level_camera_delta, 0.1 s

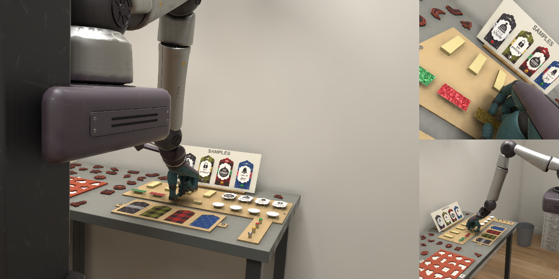R -74 346 1089, 0 100 0, 36 0 93, 7, tips 18 31 106, 18 62 107, 6 44 74, -10 40 66, -21 39 59. Base. Camera 348, 1 15 99, 100 -6 0

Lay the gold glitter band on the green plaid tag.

R500500500500500500496t500502500i501497500m500500497r500500498l500500497 B500500500
